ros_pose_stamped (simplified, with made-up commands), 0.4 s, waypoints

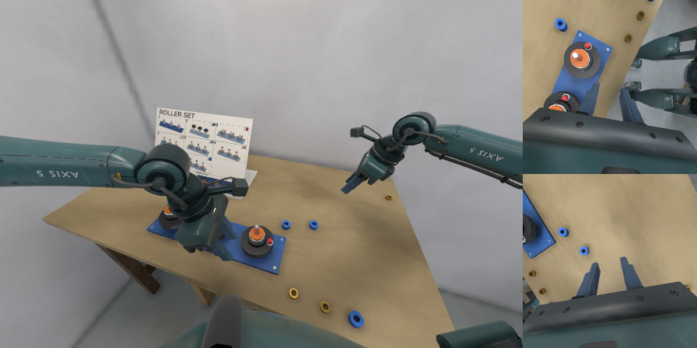R 457 -331 146, 24 25 -94, 71 -71 -1, 38. L 324 25 141, -8 -32 -94, -97 24 0, 38. Base. Camera 115 -13 490, 78 -12 -61, -16 -99 0
right_pose: {position: {x: 0.4573, y: -0.3308, z: 0.1460}, orientation: {x: -0.910, y: -0.375, z: -0.162, w: 0.072}}
right_gripper: {position: 0.0377}
left_pose: {position: {x: 0.3240, y: 0.0245, z: 0.1413}, orientation: {x: 0.607, y: -0.777, z: 0.105, w: 0.134}}
left_gripper: {position: 0.0376}
base: {forward: 0.0000, left: 0.0000, turn_left: 0.000}

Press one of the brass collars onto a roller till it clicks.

right_pose: {position: {x: 0.4570, y: -0.3309, z: 0.1466}, orientation: {x: -0.910, y: -0.375, z: -0.163, w: 0.072}}
left_pose: {position: {x: 0.2583, y: -0.1016, z: 0.0719}, orientation: {x: 0.586, y: -0.791, z: 0.104, w: 0.142}}
